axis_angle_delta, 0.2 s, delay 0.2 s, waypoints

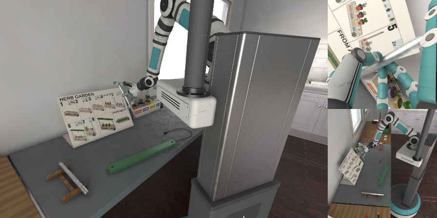R 694 265 236, 65 56 -51, 69 -72 7, 11, tips 0 -14 146, 100 -33 140, 7 12 145, -7 11 145, -90 -29 145. Base. Camera -424 415 547, 87 -35 -35, -36 -93 4

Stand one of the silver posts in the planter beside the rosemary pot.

position: 8.1 -4.3 3.7; rotation: 0.63 -0.77 0.10 20.0; gripper: 1.1; thumb: 0.0 2.8 -2.2; index: 0.0 0.0 0.0; middle: -0.6 -2.4 -1.5; ring: 0.6 -2.4 -1.6; little: 0.0 0.0 0.0
base: 0.0 0.0 0.0
